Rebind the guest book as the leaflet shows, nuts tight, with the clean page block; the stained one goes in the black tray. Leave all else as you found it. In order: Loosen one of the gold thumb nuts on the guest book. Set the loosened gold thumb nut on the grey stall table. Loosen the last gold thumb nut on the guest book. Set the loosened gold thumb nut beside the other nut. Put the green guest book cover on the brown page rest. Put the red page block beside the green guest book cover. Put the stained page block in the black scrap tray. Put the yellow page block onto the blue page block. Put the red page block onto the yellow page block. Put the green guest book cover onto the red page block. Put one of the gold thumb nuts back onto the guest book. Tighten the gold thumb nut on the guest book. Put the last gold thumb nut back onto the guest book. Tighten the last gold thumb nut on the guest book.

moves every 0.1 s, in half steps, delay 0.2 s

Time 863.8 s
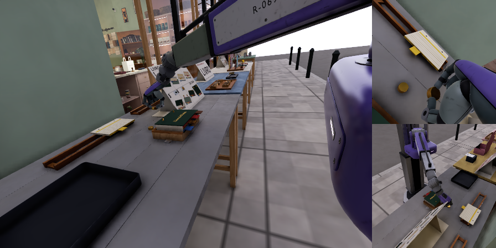C522 R457559441500600499405500530003t518530604i518564605m507532571r492528565l483530557e497505415

R503558499
R503534499
R503514499
hold
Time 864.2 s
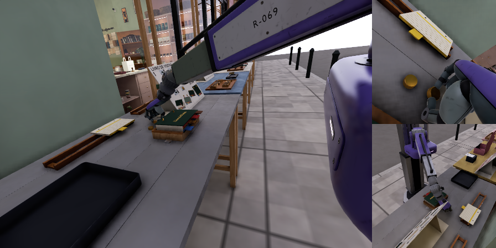C522 R456574441500600499407500536003t518530604i518564605m507532571r492528565l483530557e497517415

hold
Rt499507497i501492497m500501499
Rt500502499i501498499m500500499
Rt500499500i500501500m500500501r500500501
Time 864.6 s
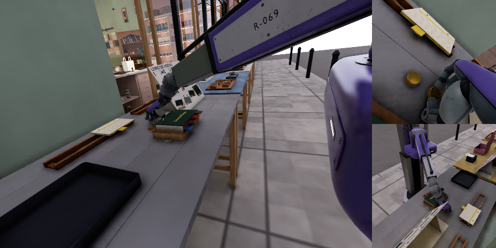C522 R456575441500600499407500536003t518530604i518564605m507532571r492528565l483530557e497517415

Rm500500501r500500501
Rt500498500r500500499
Rt500498500i500501500r500500499
Rt500496500i500503500
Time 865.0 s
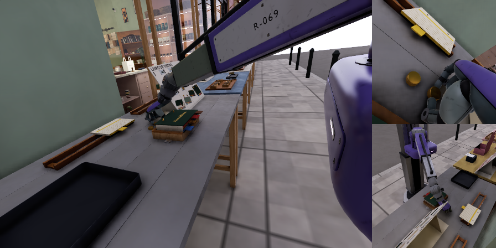C522 R456575441500600499407500536005t518529604i518566605m507532571r492528566l483530557e497517415

Rt499493500i499508500m500501505r500500503l500500503
Rt499495500m500502509r499501506l500501508
Ri499504500m500502509
Rm499503509r499503507l500500505
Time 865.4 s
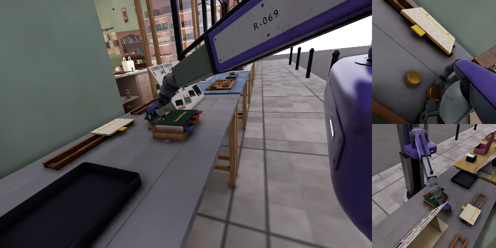C522 R456575441500600499407500536015t518523604i517572605m507533575r492528568l483530560e497517415

Rm499502507l500500505
Rm499502506r500502504l500500505
R501496498m500501503r500501503l500501503
R501490498l500501502
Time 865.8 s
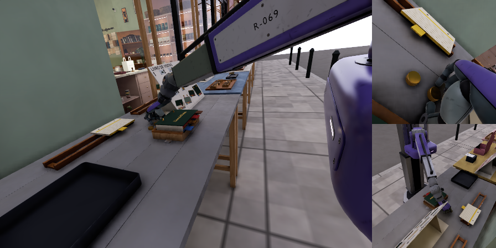C522 R456575441500600499407500536017t517522604i517574605m506535585r492531576l483531567e497517415

R501470498l500501502
R500448500l500501502
R501428498l500501502
R505416498
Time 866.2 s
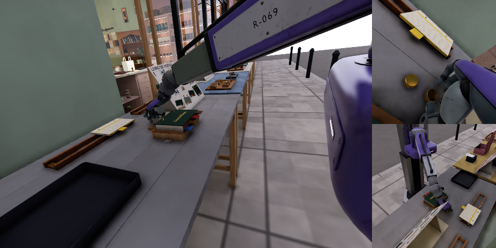C522 R456569441500600500407500536017t517522604i517574605m506536586r492532578l482532569e497512414

R518416488503500499500
R535430474503500497500
R563462451507500494500
R586488433510500493500
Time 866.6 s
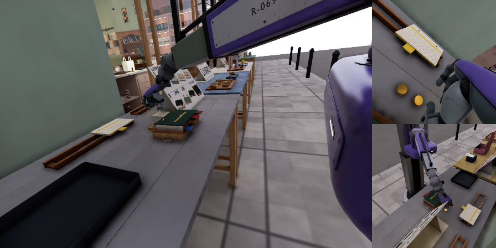C522 R460553438501600501407500536017t517522604i517574605m506536586r492532578l482532570e500498410

R596500426511500494500
R591502428511500494500
R571502442508500492500
R549502463505500493500
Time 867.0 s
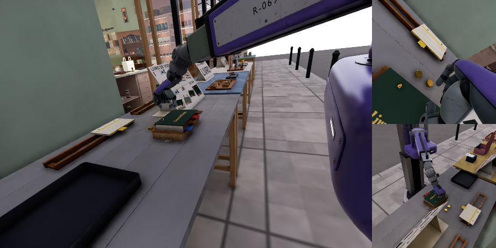C522 R478551424505599510407501536017t517522604i517574605m506536586r492532578l482532570e516496392

R525502483
R509500495
hold
hold
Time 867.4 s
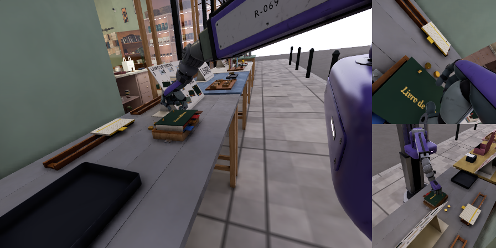C522 R485552419508599512407503536017t517522604i517574605m506536586r492532578l482532570e521496385

R500500500
Rt500495506i499509503m499505506r500500502
Rt501480515i499529504m498524522r498508515l499504509
Rt501463514i502546498m497562528r494543536l493523528
Rt498451500i504544492m498581514r493584527l487559529
Rt496459486i505528490m500567498r496584509l488579505
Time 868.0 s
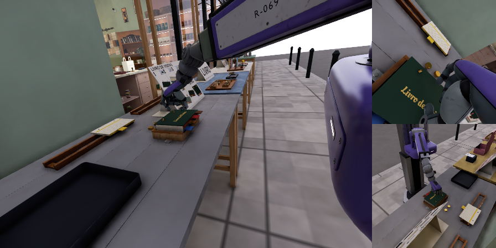C522 R485552419508599512407503536044t518511615i516591610m505549601r490535587l482534575e521496385

Rt496475485i504514493m501537491r501558490l492569482
Rt498491491m501518491r503526487l498535479
Rt500498497r502512492l501512488
R500502500t500501500i500499501m500499501r501500501l502500500
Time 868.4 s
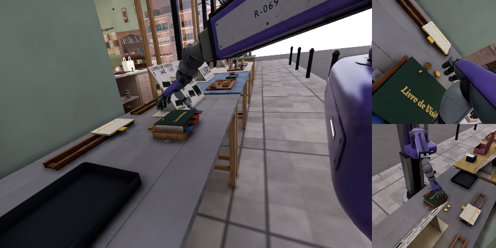C522 R485552419508599512407503536093t515464606i521629600m504625607r486624606l468616587e521496385

R500518500t500505503i500495505m500495505l501500501
R500534500
R501540498t500505503i500495504r500498502l500500501
R503536499t500504503i500498501m500499501
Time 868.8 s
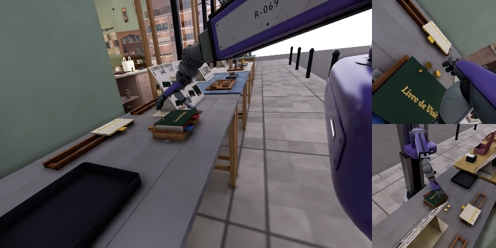C522 R485555419508599512407503536093t515466607i521627602m504627608r488627604l469620583e521499386

R502520501t500511507i500495503m500496502
Rt500502502i500499501m500499501
Rt500498499m499500500
Rt500496497m500502499
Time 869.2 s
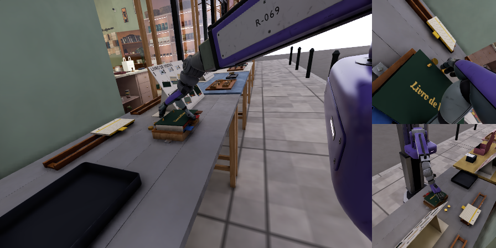C522 R485561419508599512407503536093t515473612i521622605m504624610r488626606l469619583e521503386

Rt501500501i500499501m500498502r500497502l501498502
Rt500506505i500496504m500494505r500494505l502495505
Rt500511507i500492506m500491507r500491507l502492508
Rt500512507i500490508m500489508r500489508l501491508
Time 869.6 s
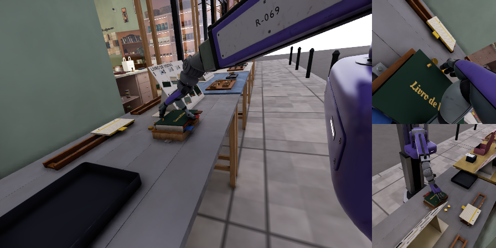C522 R485561419508599512407503536093t515471611i521622606m504624611r488624607l470618584e521503386

Rt501504504i500489507m500489507r500489507l501491507
Rt501503502i500497501m500499500r500499501l500497502
Rt500504501r500497501
R503504499t500506501m500502497r500499500
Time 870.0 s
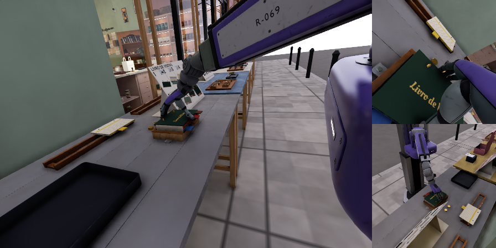C522 R485560419508599512407503536093t515474615i521616613m504615619r488615614l472608594e521503386

R503502499500500500500t499508504i500495503m500496501l500498502
Rt499508504i500493504m500494503l500497503
R500500500t499508503i500491504m500493503
Rt499512504i500491504m500493503l500498502
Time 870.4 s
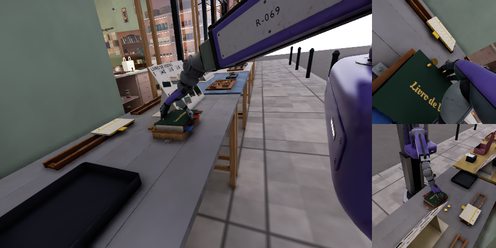C522 R485561419507599512407502536093t515477616i521617611m504616616r488616613l471607594e521503386

Rt499513504
Rt499514505i500491504
hold
R500500500t499515505i500489505m500492502r501497501
Rt499516505m500491502
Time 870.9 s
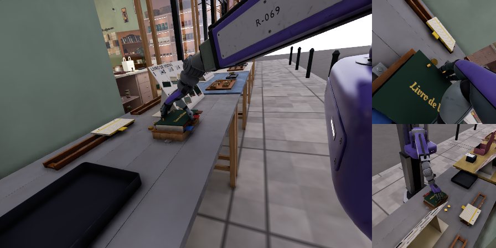C522 R485560419507599512407502536093t515478617i521616612m504615617r488616613l471605596e521503386

Rt499518505i500488505
R500500500
R500498500t499520506i500487505m500490503r500498501
R500488500
R500480500t499522506i500486505m500489503r500497501
R502472501
R502472501t500524506i500486505m500488503
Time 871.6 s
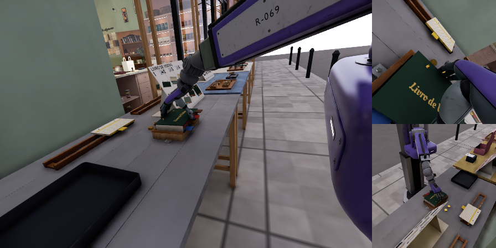C522 R485558419507599512407503536093t514479617i521615612m504615618r488616613l471605596e521501386

R500482500t500525507i500485506
R501492498t500527507r500498501
hold
hold
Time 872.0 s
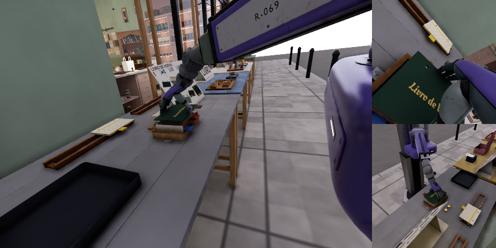C522 R485555419508599512407503536093t515479617i522615612m504615618r488615613l471605596e521498385

R481484494
R455470487
R425470476
R401476467t499526506i499485505m501487503r500497502
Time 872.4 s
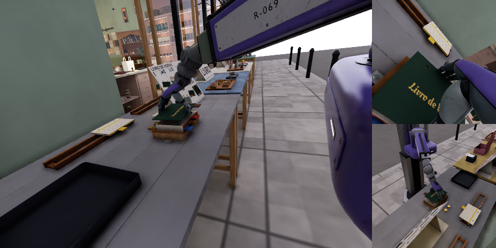C522 R480552418508599512407503536093t515479617i522615612m504615618r488616613l471605596e517496385

R387486463499500502500
R384492462
R382496461r500494502
R382498461498500504500
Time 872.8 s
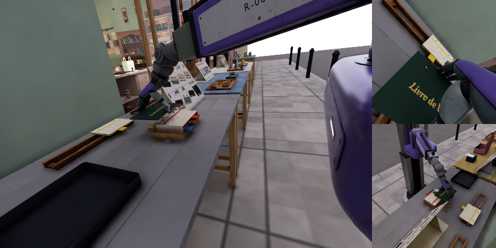C522 R457549410508599512407503537093t515479617i521615612m504615618r488616613l471605596e497493380

R382500461
R384498462m500486503r501497502
R381498463497500501500
R381498463
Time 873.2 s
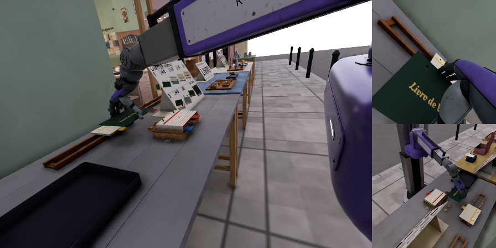C522 R431549402507599511407503537093t515479617i521615612m504615618r488615613l471605596e475494375

R384498462498500504500r500494503
R382496461
R385496463
R387502463
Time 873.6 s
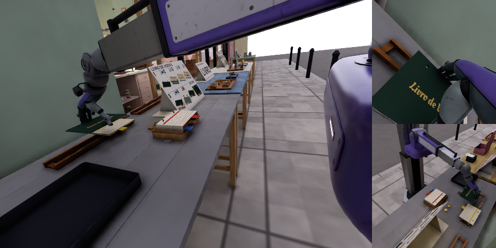C522 R405549394507599509407503537093t515479617i521615612m504615618r488615614l471605596e451494370

R416524472499500502500t498525506i500486505r500493503
R448544484
R476544494
R495532498
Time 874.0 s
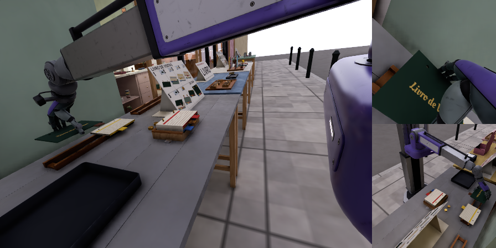C522 R386554388507599509407503537093t515479617i521615612m504615618r488615614l471605596e433499366

R504516500
R504504500
R504498502499500502500
hold
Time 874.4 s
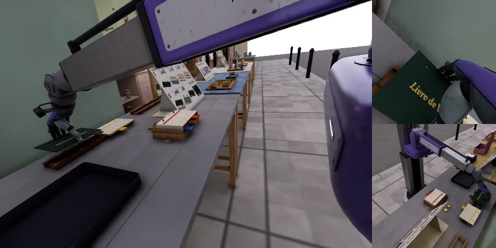C522 R385559388506599509407502537093t515479617i521615612m504615618r487615614l471605596e432503366

Rt498524506m500485503
hold
hold
R502514501
R502530501
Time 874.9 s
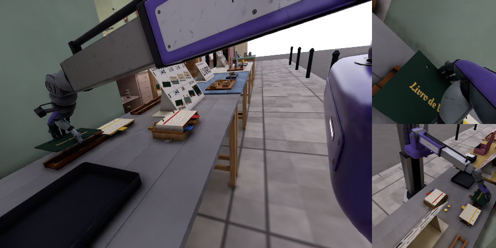C522 R385559388506599509407502537093t515479617i521615612m504615618r487615614l471605596e432503366

R503538499503498499500
R503538499
R503530499
R502520501
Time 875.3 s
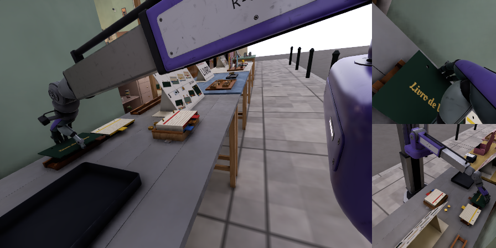C522 R385567388506599510407502536093t515479617i521615612m504615618r487615614l471605596e432510366

R502508501t497524506i501486505m501484504r501494503
hold
hold
Rt498512504i500493503m500492502r500497501
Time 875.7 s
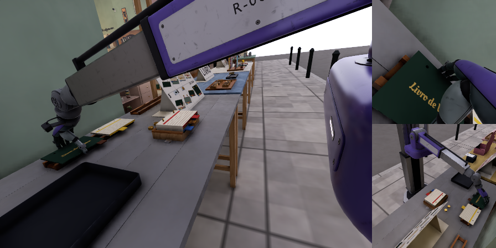C522 R385570388506599510407502536093t515479617i522615612m504615618r488615614l471605596e432513366

Rt501500500i499500500m499500500r499500500
Rt500499500i500501500l500501500
Rt500499499i500500499m500500499r500501499l500501499
Rt499499499i500500499m500500499l500502499
Rt499498499i500501499m500501499r500501499l500502498
Rt499495498i500505497m500505496r500505496l500505496
Rt499495493i500506495m501507493r500507495l500508494
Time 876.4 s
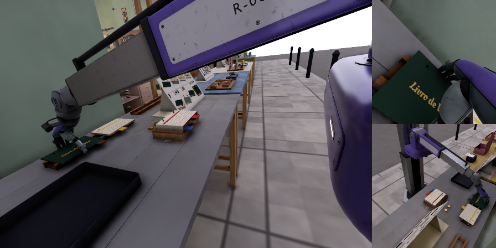C522 R385570388506599510407502536093t515477616i521618610m504617616r487617613l471606596e431513366

Rt500497495i500503497m500505495r500505496l500508493
Rt501497496i500500499m500502498l499507493
Rt507493495
Rt508496497i500499501m500499501
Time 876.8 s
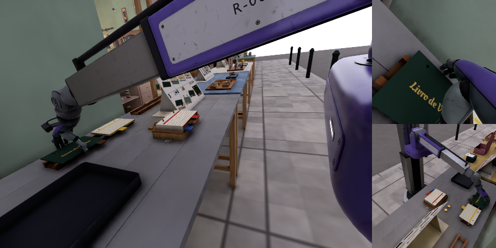C522 R385570388506599510407502536093t507478615i521622606m504623610r487623608l471614589e431513366

Rt503500500
hold
R503482499
R502456501
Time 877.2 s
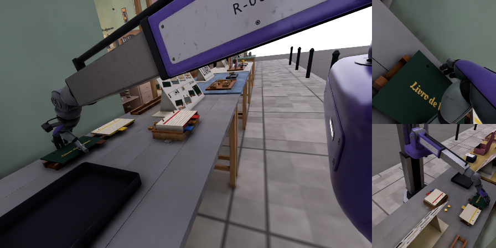C522 R385570388506599510407502536093t515471611i521621607m504623611r487623608l470617585e431513366

R506430501
R510416502
R535426511
R578454526501500498500
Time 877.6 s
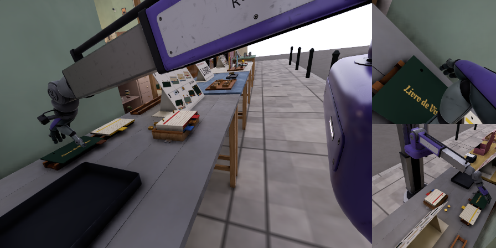C522 R385560388506599510407502536093t515472612i521621607m504622611r487623608l470617585e433502366

R611482536
R625494540503500499500
R626498540
R628500541
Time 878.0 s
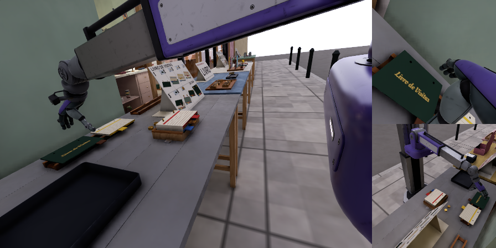C522 R403551394506599511407502536093t515471612i521621607m504622611r487623608l470617585e451496370

R625500540501500498500
R626502540503500497500
R626500540
R626500540
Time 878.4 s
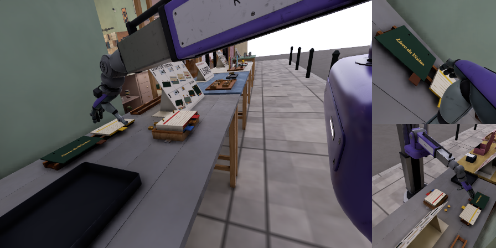C522 R429551402506599512407502536093t515471612i521621607m504622611r487623608l470617585e476496375

R625500540501500498500
R625500540503500497500
R625500540
R620502540
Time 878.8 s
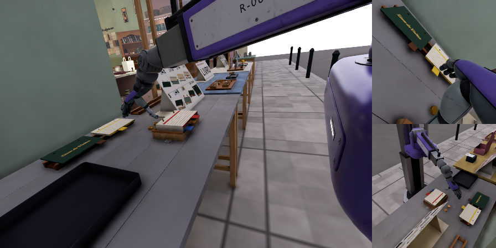C522 R456552410507599514407501536093t515471612i521621607m504622611r487623608l470617585e500496380

R607502536
R583500525502500496500
R552498516
R523498508
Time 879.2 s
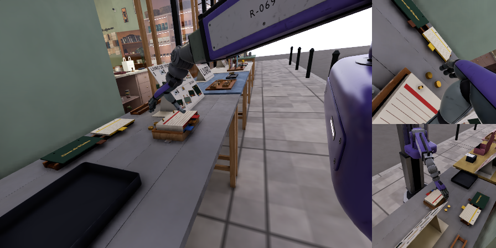C522 R480552418507599515407501536093t515471612i521621607m504622611r487623608l470617585e519496384

hold
R500500500
hold
hold
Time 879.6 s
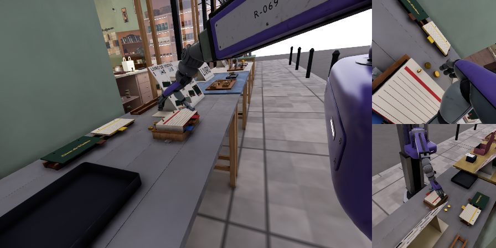C522 R485552419508598515407502536093t515471612i521621607m504622611r487623608l470617585e521496384

R501516498
R501534498
R501542498
R503538499
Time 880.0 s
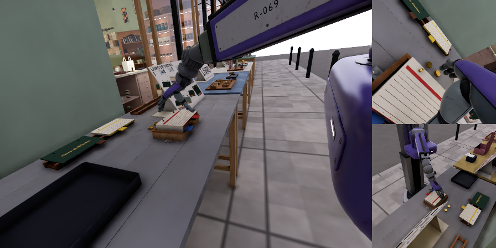C522 R485556419509598515407503536093t515471612i521621607m504622611r487623608l470617585e520499384

R503524499
hold
R500500500
hold
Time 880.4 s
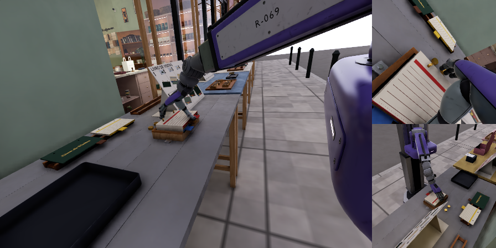C522 R485561419509598515407503536093t515471612i521621607m504622611r487623608l470617585e520504384

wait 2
Rt500502503i500496503m500497503r500495503l501497503
Rt500508504i500493505m500493505r500492506l501493506
Rt500511506i500490507m500490507r500489508l501491508
Rt500511505i500489507m500489507r500489507l501490508
Rt500506504i500498501m500500499r500496502l500497503
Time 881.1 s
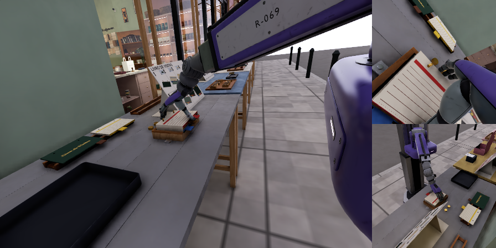C522 R485561419509598515407503536093t515477615i521615612m504616616r487616613l471611591e520504384

Rt500501501m500502498
Rt500500499i500498500m500500499r500498501l500501499
Rt500504501i500495502m500497502r500499500l500497502
Rt500507502i500494503m500495502
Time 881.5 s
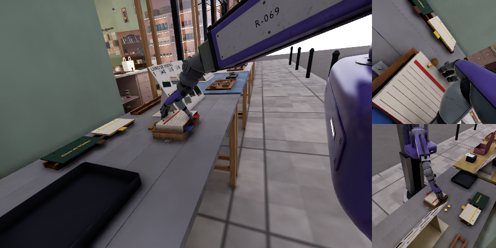C522 R485561419509598515407503536093t515478617i521614613m504615617r487613615l471608594e520503384

Rt500509503i500494503m500496502r500498501l500497502
Rt500510503i500493503m500496502r501500500l500498502
Rt500511503i500492503m500495502l500498502
Rt500512504i500491504m500494502r500498501l500498502
